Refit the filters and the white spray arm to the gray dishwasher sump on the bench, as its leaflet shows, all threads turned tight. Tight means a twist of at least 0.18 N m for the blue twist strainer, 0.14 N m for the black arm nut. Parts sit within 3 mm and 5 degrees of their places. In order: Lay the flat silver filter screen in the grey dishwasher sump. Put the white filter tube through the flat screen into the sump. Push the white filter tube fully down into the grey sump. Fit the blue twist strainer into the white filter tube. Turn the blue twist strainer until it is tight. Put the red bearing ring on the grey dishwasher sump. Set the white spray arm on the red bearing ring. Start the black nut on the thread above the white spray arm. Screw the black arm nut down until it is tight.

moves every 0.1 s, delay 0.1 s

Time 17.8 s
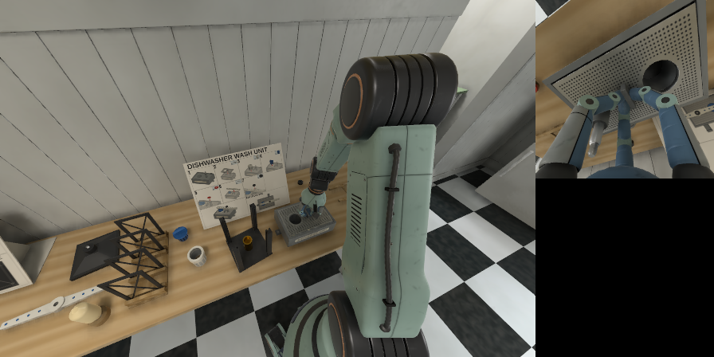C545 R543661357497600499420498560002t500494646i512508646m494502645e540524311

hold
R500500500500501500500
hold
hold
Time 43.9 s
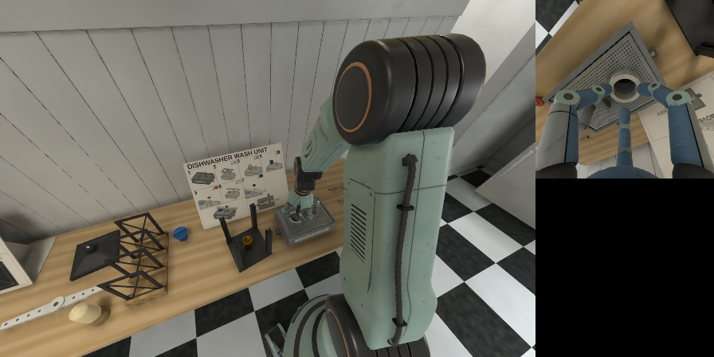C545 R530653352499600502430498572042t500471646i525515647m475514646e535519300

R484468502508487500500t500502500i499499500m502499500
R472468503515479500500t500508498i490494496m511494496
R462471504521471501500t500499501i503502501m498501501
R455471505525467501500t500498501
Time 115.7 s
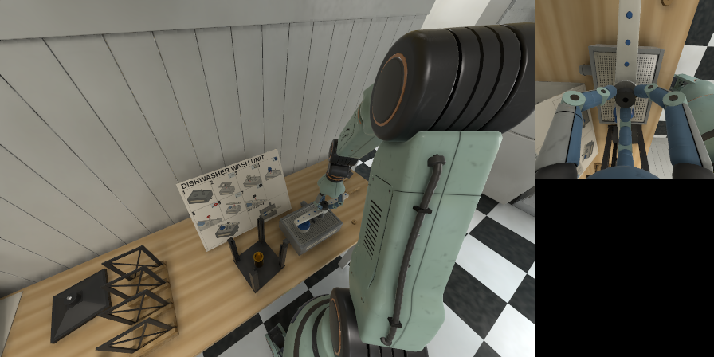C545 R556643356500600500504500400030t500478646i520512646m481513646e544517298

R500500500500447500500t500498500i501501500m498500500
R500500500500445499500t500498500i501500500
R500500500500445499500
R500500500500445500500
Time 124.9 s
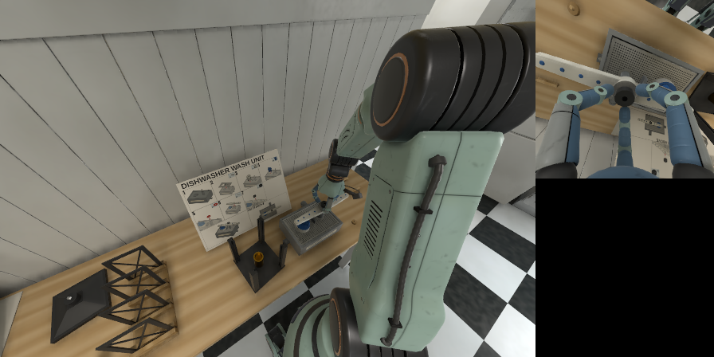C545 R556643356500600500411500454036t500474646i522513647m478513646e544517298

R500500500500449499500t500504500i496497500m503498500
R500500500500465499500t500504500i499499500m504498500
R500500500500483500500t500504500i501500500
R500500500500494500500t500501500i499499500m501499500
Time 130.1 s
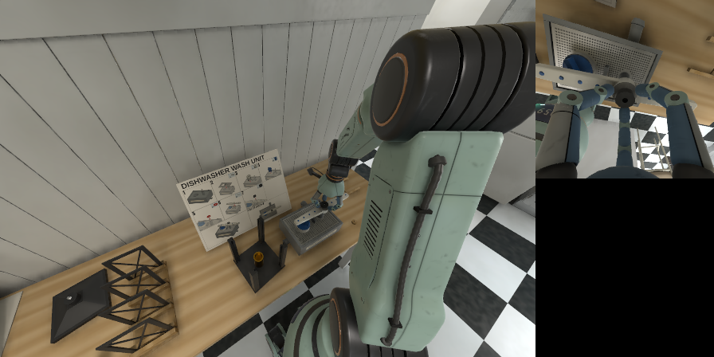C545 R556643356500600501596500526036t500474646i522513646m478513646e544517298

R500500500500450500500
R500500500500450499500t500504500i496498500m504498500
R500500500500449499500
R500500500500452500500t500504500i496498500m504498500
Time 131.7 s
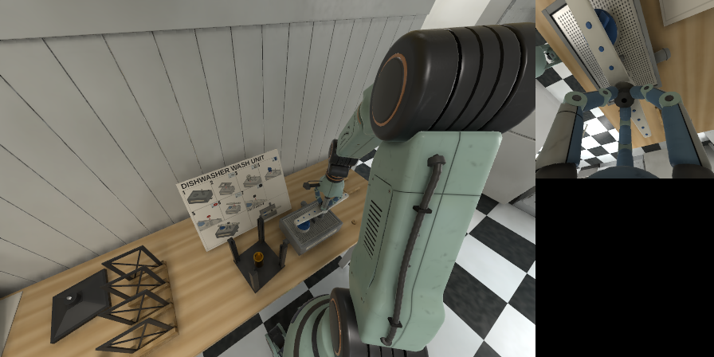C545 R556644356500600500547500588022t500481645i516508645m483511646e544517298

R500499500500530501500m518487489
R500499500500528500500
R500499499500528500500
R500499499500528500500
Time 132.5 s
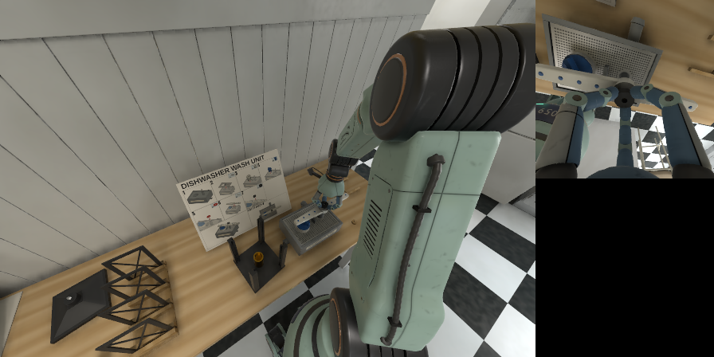C545 R556644356500600500598500521022t500481645i516508645m483511646e544517298

R499499499500528501500i474489483
R499499500500528501500i473490483m523480482
R500499500500527500500
R500500500500496500500i471493483m521477483
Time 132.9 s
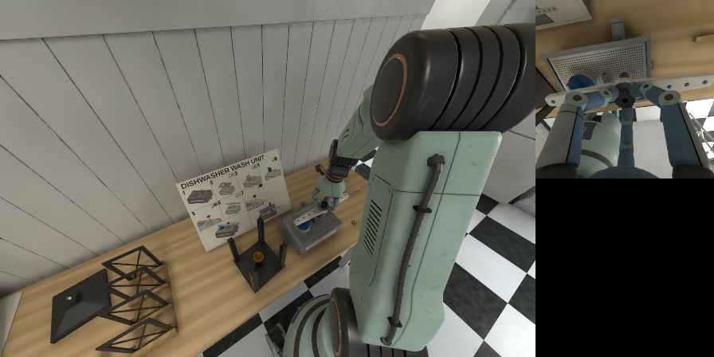C545 R556644356500600500598500480022t500482645i518505645m486513645e544517298

hold
hold
hold
hold
R499500499500507500500i472493484m523478482
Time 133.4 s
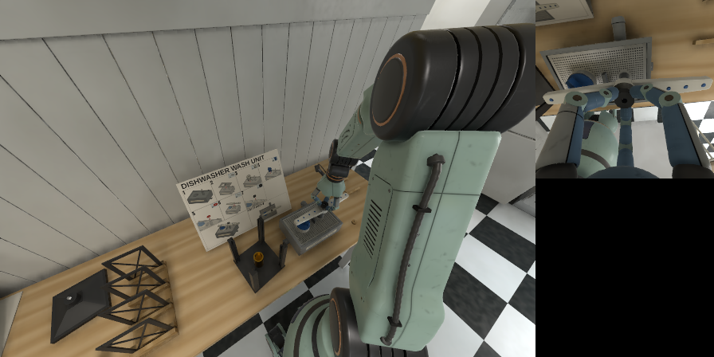C545 R557644356500600500599500489021t500482645i516507645m484512645e544517298

R499500499500514500500
R499500499500516500500
R499500499500515500500t501519490i471494483m521476482
R499500499500510500500
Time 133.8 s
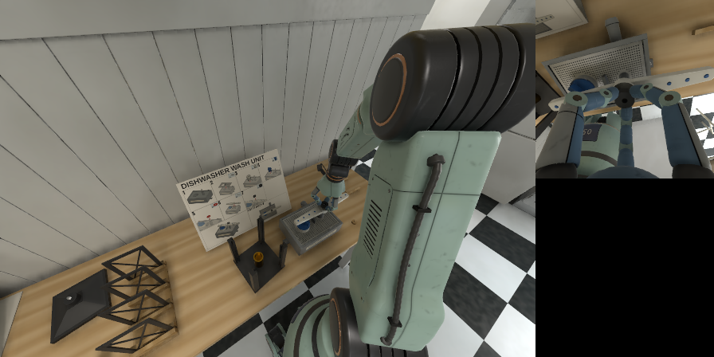C545 R557644356500600500597500474021t500482645i517507645m484513645e544517298

Ri470495483m521475482
hold
Rt501518490i469497483m520474482
R500500500500500500500
hold
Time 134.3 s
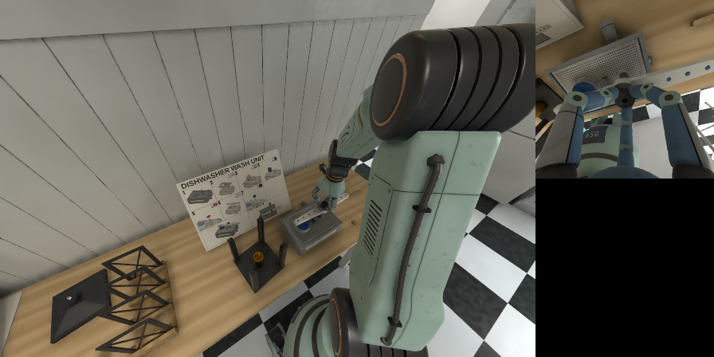C545 R557644356500600500594500467021t500482645i517506645m485513645e544517298

hold
Rt501519490i469498483m520473481
Rt501516492i473494485m521479484
Rt500507497i489498495m509491495
Rt500499500i501500500m499500500
Rt500497500i502502500m497501500
Rt500496500i503503500m496501500
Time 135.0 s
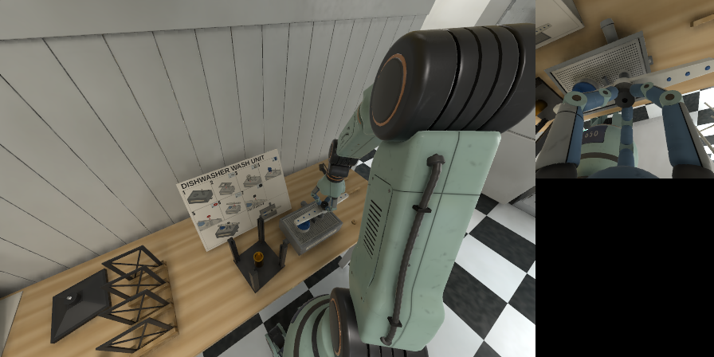C545 R557644356500600500594500467025t500480645i519506645m484514646e544517299

Rt500492500i505506500m493501500
Rt500494501i505507501m493501501
Rt500496501m495500501
Rt500498501
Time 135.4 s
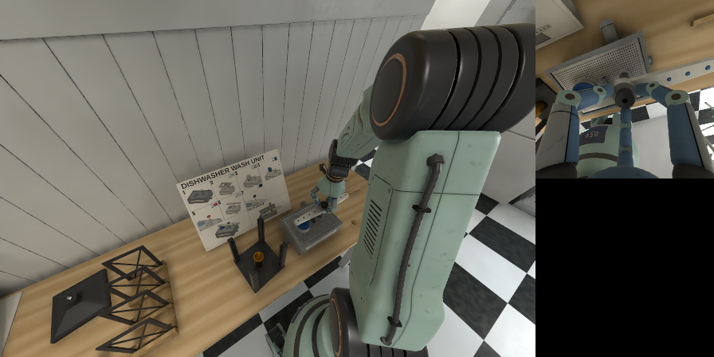C545 R557644356500600500594500467039t500473646i524513646m477515646e544517299

hold
hold
R500491499
R499481500501500500500
R500469501505500499500
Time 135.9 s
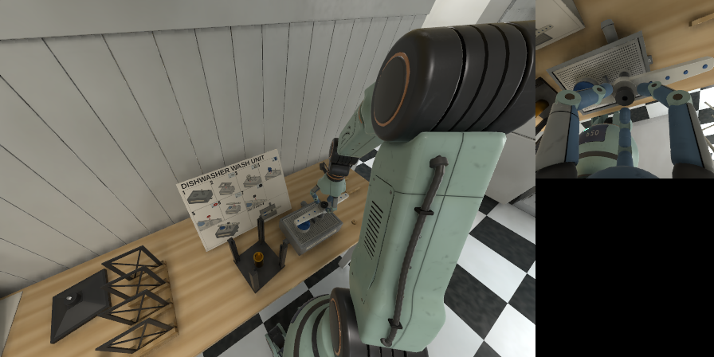C545 R557641356500600500594500467041t500472646i525514646m476515647e544517297

R500460504511498497500t500494500i505503500m494503500
R501456509522496494500t500485500i512507500m487507500
R501458513532494491500t500487500
R501465514534493490500
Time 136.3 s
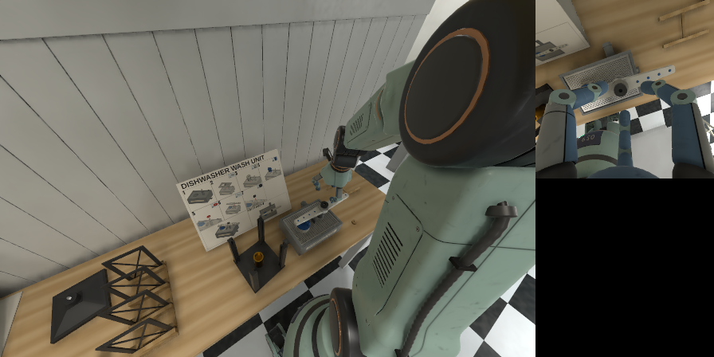C545 R557624360506597525596501471059t500461647i532518646m468519647e541511281

R501474513531494492500i503502500
R501483511523495494500
R501489507515497496500
R500494504509499498500
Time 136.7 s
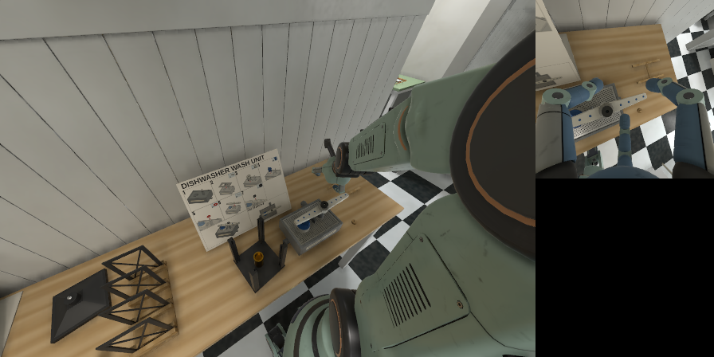C545 R558614366512578561598501479069t500457647i537521646m463522647e539508263

R500496502505499499500
R501498502503499499500
R501498502503500499500
R500499501503500500500
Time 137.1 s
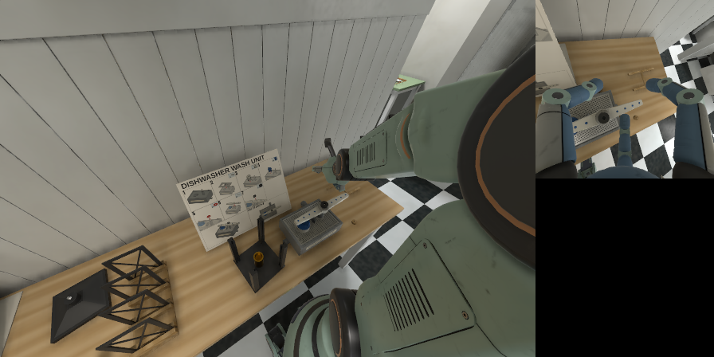C545 R558612368513573567598501481070t500457647i537521646m463522647e538508261

R500498501503500499500
hold
hold
R500500500500500500500
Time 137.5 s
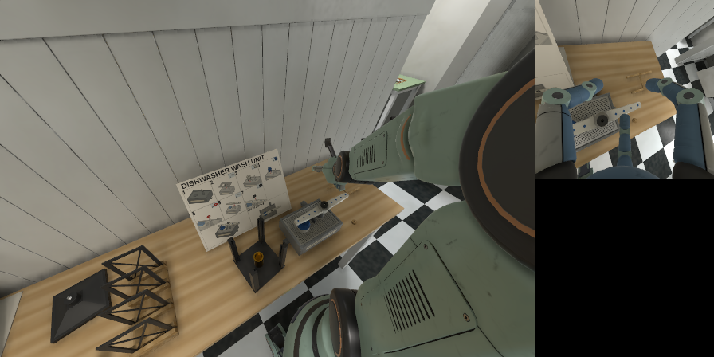C545 R558611368513571570598501481070t500457647i537521646m463522647e538508261

hold
hold
hold
hold
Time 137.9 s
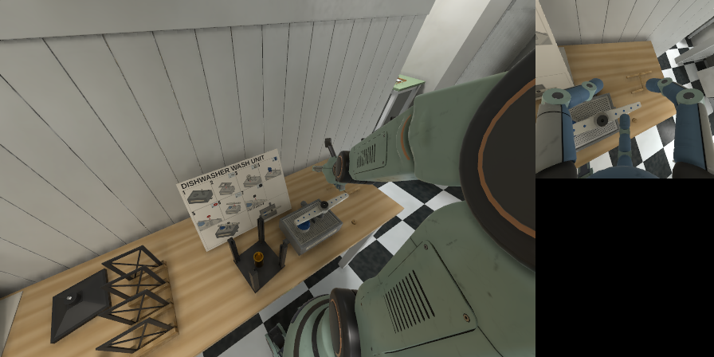C545 R558611368513571570598501481070t500457647i537521646m463522647e538508261

hold
hold
hold
hold
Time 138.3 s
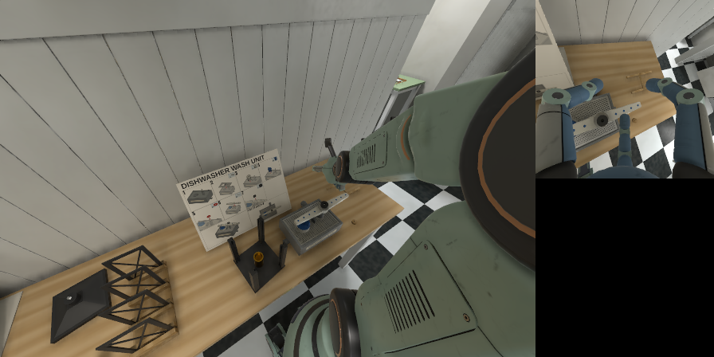C545 R558611368513571570598501481070t500457647i537521646m463522647e538508261

done
